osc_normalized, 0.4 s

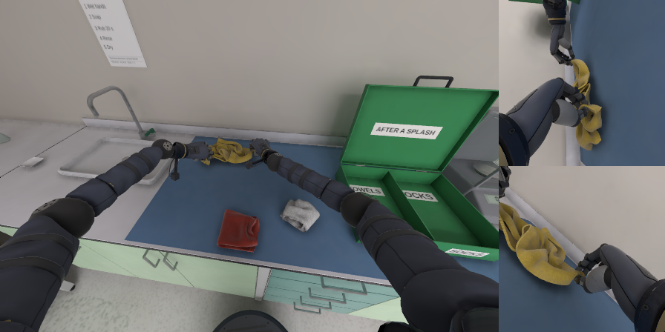R 793 -94 959, 60 15 -79, 76 19 62, 3, tips 16 40 123, 22 57 125, 4 57 125, -13 52 122, -27 54 109. L 755 140 965, 62 -4 -78, -8 99 -11, 0, tips 17 -43 122, 22 -60 126, 4 -57 124, -12 -54 121, -28 -56 109. Base. Head -6 43. Camera 133 -8 1477, 73 -7 -68, -10 -100 0

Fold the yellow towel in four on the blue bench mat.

[-0.093, -0.021, 0.122, 0.000, 0.000, 0.000, 1.00, 0.000, 0.000, 0.000, 0.000, 0.000, 0.000, 0.000, 0.000, 0.000, 0.000, 0.000, 0.000, 0.000, 0.000, 0.000, -0.048, 0.056, 0.119, 0.000, 0.000, 0.000, 1.00, 0.002, -0.006, -0.004, 0.000, 0.000, 0.000, 0.000, 0.000, 0.000, 0.000, 0.000, 0.000, 0.000, 0.006, 0.000, 0.000, 0.000, 0.000, 0.000, 0.000]
